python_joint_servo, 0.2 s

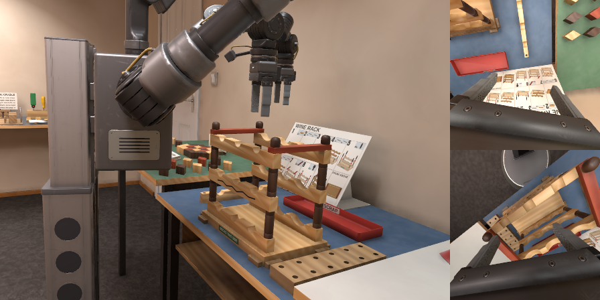R joints 135 24 -91 127 -76 43 -156, 363 -137 367, 0 0 -100, 11 99 0, 110. L joints 135 17 -135 75 -76 48 130, 589 272 371, 0 0 -100, 10 100 0, 110. Torso joints 664. Base. Camera 44 -1050 439, 24 95 -19, 97 -24 5
right.servo_j([2.357, 0.415, -1.596, 2.215, -1.330, 0.746, -2.721])
right.gripper.move(0.110)
left.servo_j([2.360, 0.301, -2.355, 1.303, -1.332, 0.841, 2.270])
left.gripper.move(0.110)
torso.move(0.664)
base.move(0.000, 0.000, 0.000)

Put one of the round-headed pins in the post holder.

right.servo_j([2.423, 0.347, -1.715, 2.148, -1.214, 0.748, -2.412])
right.gripper.move(0.070)
left.servo_j([2.427, 0.349, -2.359, 1.483, -1.245, 0.820, 2.107])
left.gripper.move(0.070)
